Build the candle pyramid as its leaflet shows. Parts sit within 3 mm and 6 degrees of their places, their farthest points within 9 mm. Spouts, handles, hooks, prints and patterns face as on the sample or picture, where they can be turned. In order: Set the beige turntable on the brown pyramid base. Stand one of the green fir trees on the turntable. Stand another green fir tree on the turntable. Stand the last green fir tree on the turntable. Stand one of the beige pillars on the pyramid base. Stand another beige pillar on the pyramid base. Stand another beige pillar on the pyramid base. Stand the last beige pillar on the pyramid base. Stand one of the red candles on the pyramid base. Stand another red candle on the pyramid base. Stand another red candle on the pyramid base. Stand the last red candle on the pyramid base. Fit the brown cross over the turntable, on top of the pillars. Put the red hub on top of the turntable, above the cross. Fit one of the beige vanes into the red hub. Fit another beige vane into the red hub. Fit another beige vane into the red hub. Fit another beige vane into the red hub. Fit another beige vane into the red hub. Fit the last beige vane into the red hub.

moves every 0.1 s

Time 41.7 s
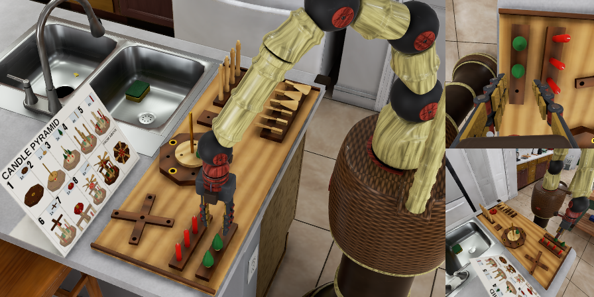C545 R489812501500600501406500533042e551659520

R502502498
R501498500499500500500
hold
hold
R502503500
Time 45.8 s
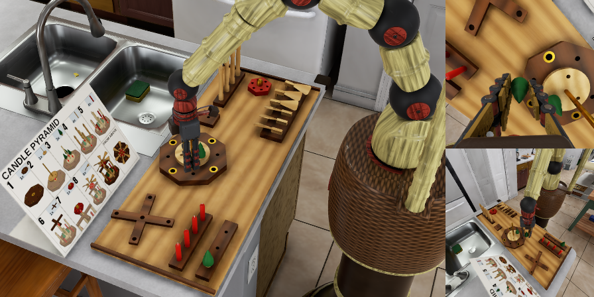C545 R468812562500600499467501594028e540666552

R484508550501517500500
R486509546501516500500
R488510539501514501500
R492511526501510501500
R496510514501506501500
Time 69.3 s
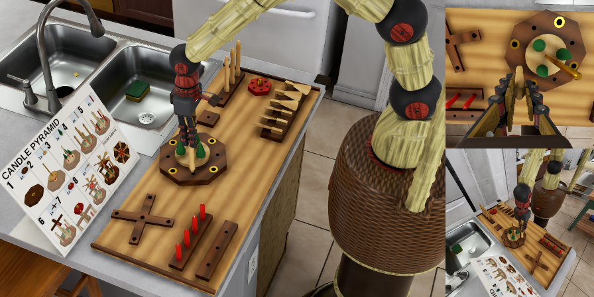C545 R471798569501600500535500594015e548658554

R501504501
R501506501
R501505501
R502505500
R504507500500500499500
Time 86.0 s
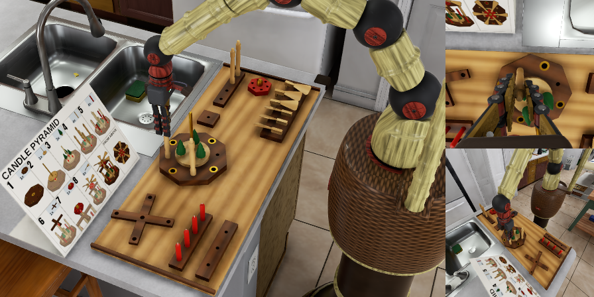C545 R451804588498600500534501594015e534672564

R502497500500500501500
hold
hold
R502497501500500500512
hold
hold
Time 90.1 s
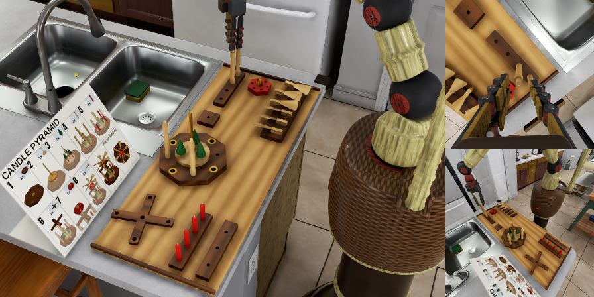C545 R504792683499600500458499591034e562673609

R503513498
R502521498
R501525499
R501522499
R501515499
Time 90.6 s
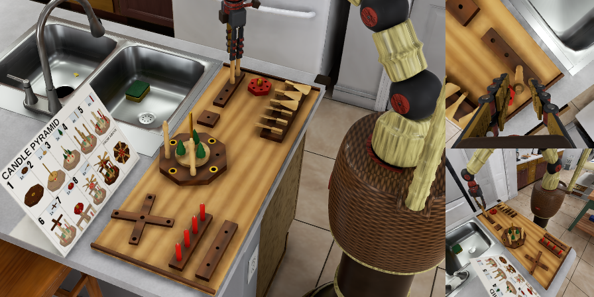C545 R505803683499600500458500591034e560679612

R501506498
hold
hold
R501497499500500500466
hold
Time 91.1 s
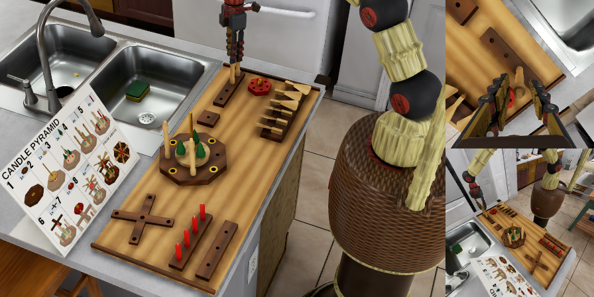C545 R505806683499600500458500591034e560680613

hold
hold
hold
hold
hold
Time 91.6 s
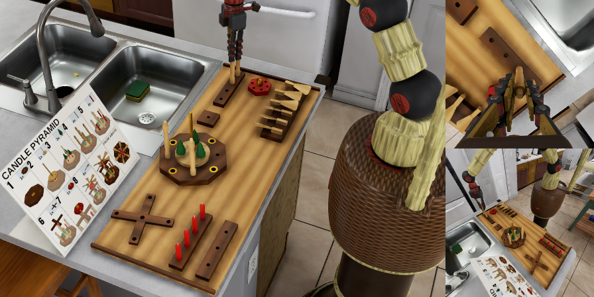C545 R505806683499600500458500591016e560680613

hold
R500497498
R500490498
R501482497
R500479492500502500500
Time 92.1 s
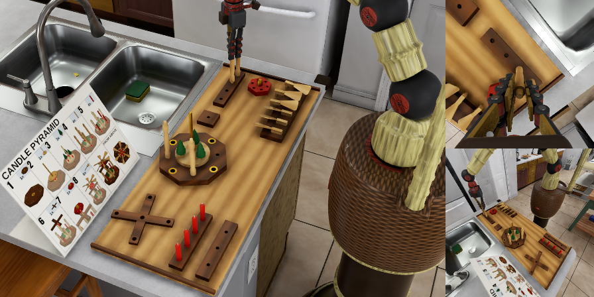C545 R505803683499600500458500591016e561678612

R499481483500505500500
R497486468500508500500
R495490456500510500500
R494493449500511499500
R494495447499512499500
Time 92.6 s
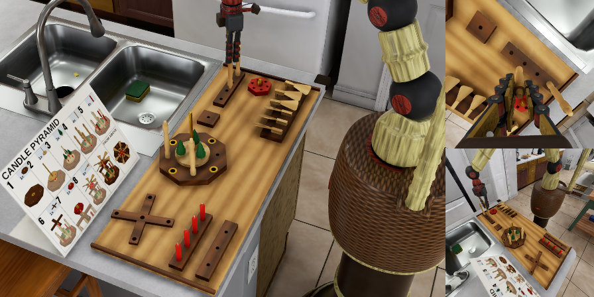C545 R502797665499600501472499596016e561667600

R494496447499512500500
R494497447499512500500
R494496447499513500500
R494496446499513500500
R494496446499512500500
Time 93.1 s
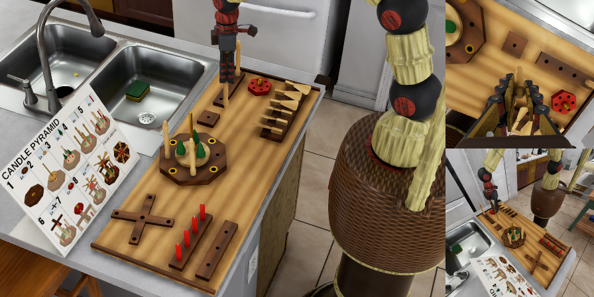C545 R497795637499600501496499600016e561659585

R494497446499512500500
R494496447499512500500
R494496447499512500500
R495497448499512500500
R495498449499512500500
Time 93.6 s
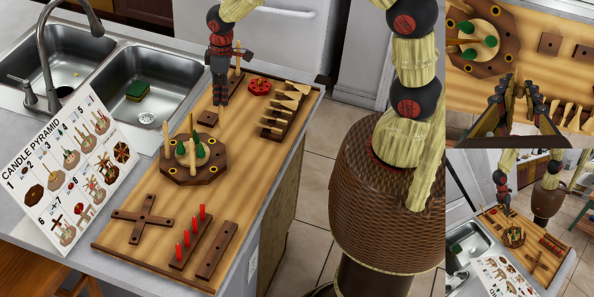C545 R493795608499600501518499598016e561653571

R495500453499511500500
R495502459499510500500
R497505471499507500500
R499507484499505500500
R501505494
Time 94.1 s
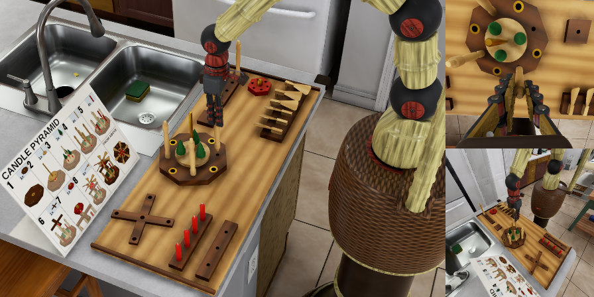C545 R490797589500600500534500594016e559653563

hold
hold
hold
hold
hold
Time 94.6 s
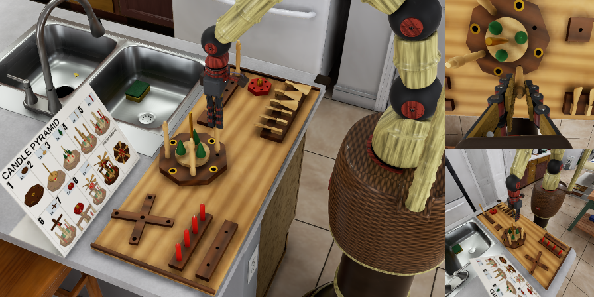C545 R490798589500600500534500594016e559653563

R501502501501500501500
R502505501502500501500
R502505500
R501503500
R501502501
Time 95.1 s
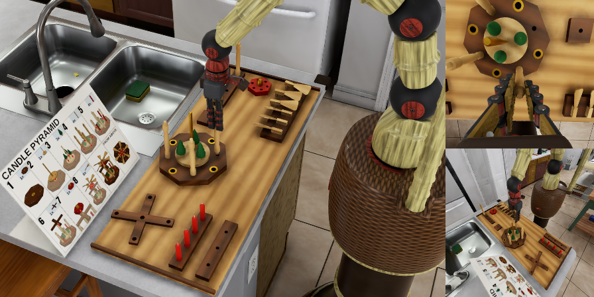C545 R490800589499600502535499594016e558654563

R502503501
R503505500
R503507500
R503508500
R503510500500500499500
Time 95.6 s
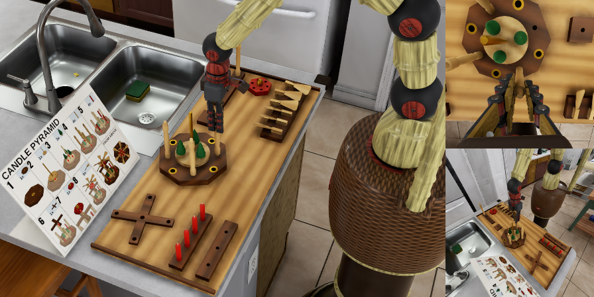C545 R490802589499600501534499594015e557655563

R503512500
R503514500
R504512500
hold
R504505500
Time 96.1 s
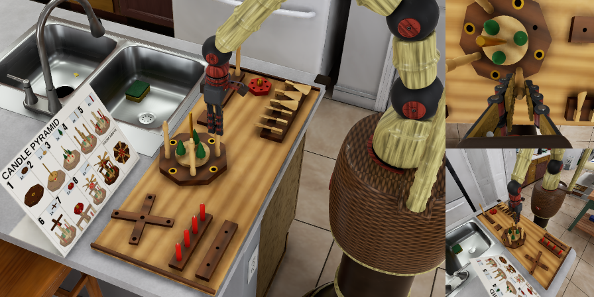C545 R490805589499600502535499594015e555656564

R503501500
R502499500500500500500
R502497500
hold
hold
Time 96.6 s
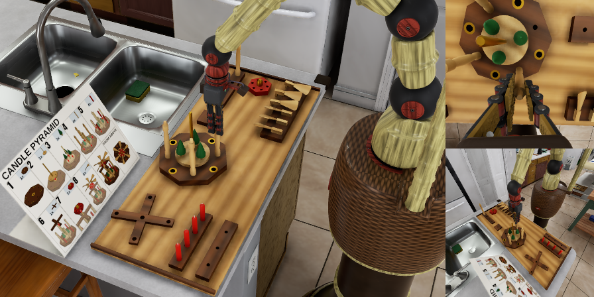C545 R490805589499600502534499594015e556656563

R501497501500500500513
hold
hold
hold
hold
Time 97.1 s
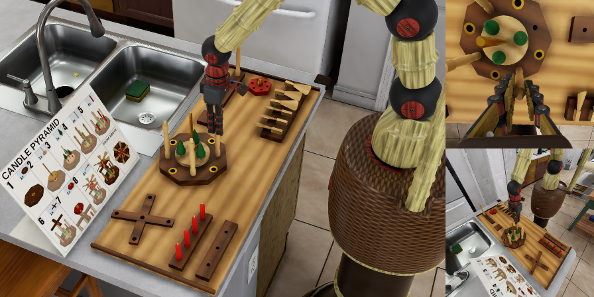C545 R490804589499600502535499594019e556656563

hold
R502499500
hold
R502494500
R502485500
